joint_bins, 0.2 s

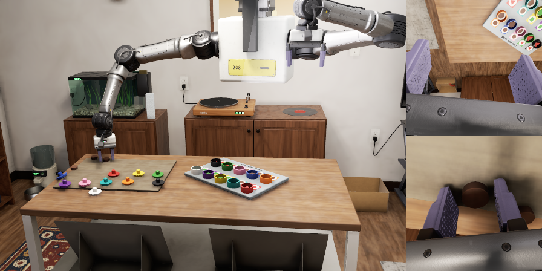R joints 52 82 -103 81 -87 39 -37, 305 -634 28, 0 0 -100, 59 -81 0, 45. L joints 107 57 -84 113 107 -105 59, 448 280 502, 0 0 -100, 0 -100 0, 94. Torso joints 716. Base. Camera 1875 496 705, -88 -36 -30, -37 93 -3

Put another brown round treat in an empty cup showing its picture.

127 128 128 128 131 126 125 69 128 128 128 128 128 128 128 255 128 128 128 128
